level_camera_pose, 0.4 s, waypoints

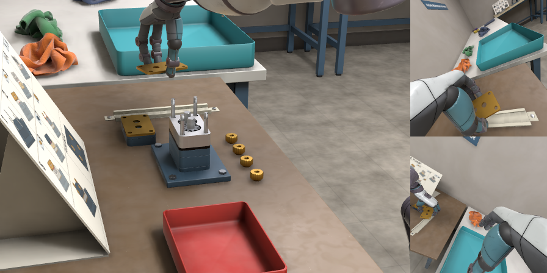R 57 141 1796, 0 100 0, -99 0 -13, 119, tips 21 -14 152, 30 130 154, 6 130 155. L -92 465 1453, -1 100 1, 57 1 -82, 54, tips 21 -21 153, 34 -95 155, 9 -95 154. Camera 585, 0 40 92, 100 -1 0
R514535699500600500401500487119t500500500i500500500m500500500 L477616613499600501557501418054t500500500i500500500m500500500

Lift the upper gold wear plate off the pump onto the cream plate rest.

L477632613500600502530502404039t502474495i499515498m499512497
